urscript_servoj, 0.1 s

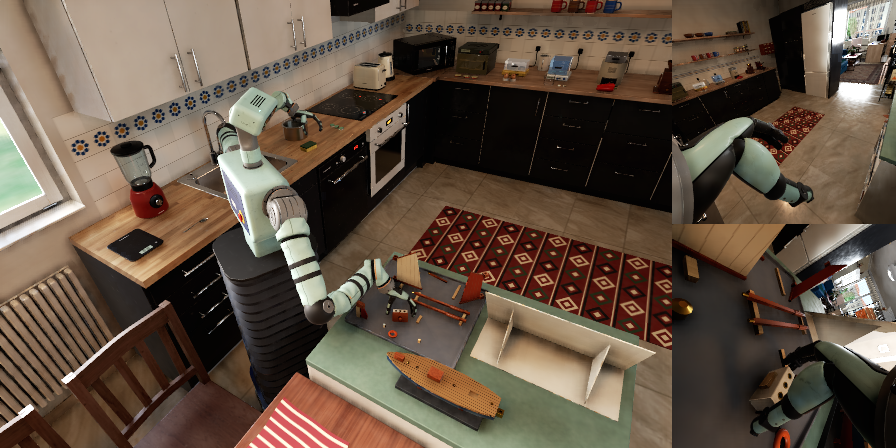R joints -10 47 -19 112 28 -94 90, 305 -426 37, -17 -21 -96, 83 -56 -2, 76, tips 13 -5 105, 18 84 105, 4 84 106. L joints -1 87 22 103 133 -77 45, 402 402 437, 0 -57 -82, -100 0 0, 62, tips 13 -2 105, 20 -77 106, 5 -77 106. Torso joints 411. Base. Camera -304 -1223 1164, 35 73 -58, 88 -48 -7
servoj([-0.1798, 0.8155, -0.3370, 1.9599, 0.4864, -1.6400, 1.5640]) # right
rq_move(13) # right
set_thumb([0.013, -0.005, 0.105]) # right
set_index([0.018, 0.084, 0.105]) # right
set_middle([0.004, 0.084, 0.106]) # right
servoj([-0.0243, 1.5120, 0.3781, 1.8011, 2.3298, -1.3422, 0.7818]) # left
rq_move(58) # left
set_thumb([0.013, -0.002, 0.105]) # left
set_index([0.020, -0.077, 0.106]) # left
set_middle([0.005, -0.077, 0.106]) # left
set_torso([0.411])
set_base([0.000, 0.000, 0.0000])

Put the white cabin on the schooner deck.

servoj([-0.2674, 0.9032, -0.2896, 1.9806, 0.4880, -1.3621, 1.5826]) # right
set_thumb([0.013, -0.006, 0.104]) # right
servoj([-0.0238, 1.5139, 0.3788, 1.8007, 2.3309, -1.3428, 0.7829]) # left
rq_move(57) # left
set_base([0.000, 0.000, 0.0001])
